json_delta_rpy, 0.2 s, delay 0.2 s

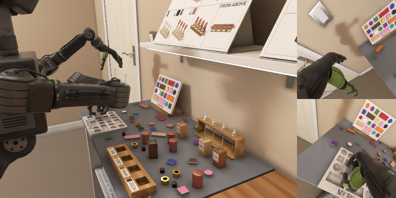R 324 201 23, -10 18 -98, 99 -1 -11, 11, tips 17 28 107, 18 65 108, 6 45 63, -10 43 56, -22 42 50. L 480 449 215, 1 0 -100, -100 0 -1, 96, tips 15 12 123, 21 -106 124, 4 -106 125, -13 -107 122, -28 -104 102. Base. Camera 127 -876 448, 38 87 -31, 91 -42 -4

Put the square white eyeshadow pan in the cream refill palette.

{"right": {"position": {"x": -0.6, "y": -1.5, "z": -2.8}, "grip": 0.00}}
